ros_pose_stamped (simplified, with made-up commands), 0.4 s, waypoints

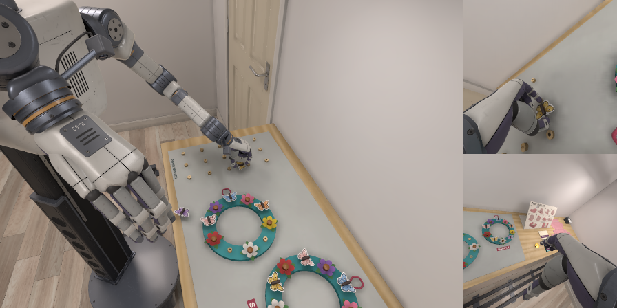R 451 -221 505, 0 0 -100, 98 -21 0, 96, tips 15 -12 123, 21 106 124, 4 106 125, -13 107 122, -28 104 102. L 456 347 41, 0 0 -100, -80 -60 0, 22, tips 15 -21 124, 15 -73 125, 6 -43 74, -10 -41 66, -22 -39 59. Base. Camera 649 -390 800, -22 70 -68, 95 30 0
right_pose: {position: {x: 0.4507, y: -0.2208, z: 0.5055}, orientation: {x: -0.779, y: -0.627, z: 0.000, w: 0.000}}
right_gripper: {position: 0.0960}
right_thumb: {thumb_x: 0.0149, thumb_y: -0.0120, thumb_z: 0.1231}
right_index: {index_x: 0.0211, index_y: 0.1057, index_z: 0.1242}
right_middle: {middle_x: 0.0039, middle_y: 0.1063, middle_z: 0.1253}
right_ring: {ring_x: -0.0125, ring_y: 0.1067, ring_z: 0.1216}
right_little: {little_x: -0.0281, little_y: 0.1044, little_z: 0.1022}
left_pose: {position: {x: 0.4561, y: 0.3470, z: 0.0413}, orientation: {x: -0.893, y: 0.450, z: -0.001, w: 0.001}}
left_gripper: {position: 0.0220}
left_thumb: {thumb_x: 0.0152, thumb_y: -0.0210, thumb_z: 0.1237}
left_index: {index_x: 0.0154, index_y: -0.0726, index_z: 0.1251}
left_middle: {middle_x: 0.0064, middle_y: -0.0433, middle_z: 0.0744}
left_ring: {ring_x: -0.0101, ring_y: -0.0406, ring_z: 0.0658}
left_little: {little_x: -0.0217, little_y: -0.0390, little_z: 0.0593}
base: {forward: 0.0000, left: 0.0000, turn_left: 0.000}

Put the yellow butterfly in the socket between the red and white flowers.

right_pose: {position: {x: 0.4508, y: -0.2206, z: 0.5061}, orientation: {x: -0.776, y: -0.631, z: 0.000, w: -0.002}}
left_pose: {position: {x: 0.4569, y: 0.3473, z: 0.0408}, orientation: {x: -0.892, y: 0.451, z: 0.002, w: -0.002}}
left_gripper: {position: 0.0172}
left_thumb: {thumb_x: 0.0152, thumb_y: -0.0239, thumb_z: 0.1237}
left_index: {index_x: 0.0154, index_y: -0.0686, index_z: 0.1251}
left_middle: {middle_x: 0.0063, middle_y: -0.0435, middle_z: 0.0736}
left_ring: {ring_x: -0.0102, ring_y: -0.0407, ring_z: 0.0655}
left_little: {little_x: -0.0212, little_y: -0.0396, little_z: 0.0589}
base: {forward: 0.0001, left: -0.0001, turn_left: 0.000}
